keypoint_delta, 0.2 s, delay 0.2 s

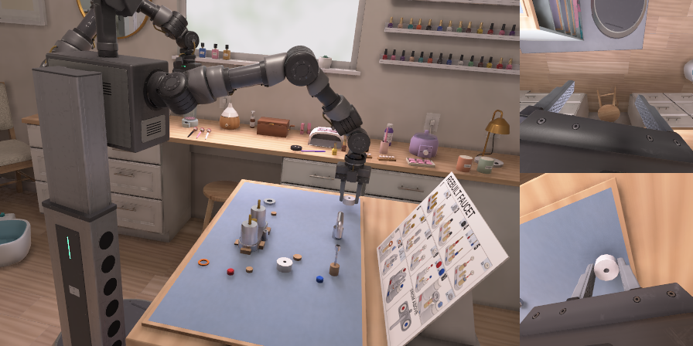R 341 568 1270, 0 100 0, 95 0 -30, 40. L -283 320 1713, 0 100 0, -90 0 43, 110. Base. Camera 619, 2 36 93, 100 -6 0

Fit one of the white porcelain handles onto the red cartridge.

R415466449509500500490500501 L498499499501501501501501501 B500500500
